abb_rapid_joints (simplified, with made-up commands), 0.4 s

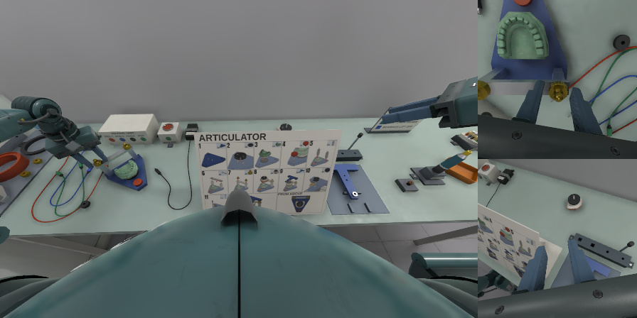R joints 96 99 -81 121 -68 60 -21, 408 -352 318, 53 46 -71, 65 -76 0, 30. L joints 67 74 -77 83 -96 80 -135, 440 498 99, 0 1 -100, -59 81 1, 36. Torso joints 462. Base. Head 0 52. Camera 104 0 543, 62 0 -79, 0 -100 0
T_ROB_R: MoveAbsJ [95.8,99.4,-81.4,120.6,-68.3,60.5,-20.9], v10, fine, tool0;
T_ROB_R: g_MoveTo 29.6;
T_ROB_L: MoveAbsJ [67.1,74.3,-77.3,83.4,-95.6,80.3,-134.8], v10, fine, tool0;
T_ROB_L: g_MoveTo 36.4;
Set_torso [462.1];
Set_base [0.0,0.0,0.0];
Set_head [0.1,52.0];

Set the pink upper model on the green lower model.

T_ROB_R: MoveAbsJ [95.0,90.9,-80.1,115.6,-70.8,60.4,-17.5], v150, fine, tool0;
T_ROB_R: g_MoveTo 69.6;
T_ROB_L: MoveAbsJ [69.0,75.2,-75.9,84.6,-94.8,83.3,-133.8], v60, fine, tool0;
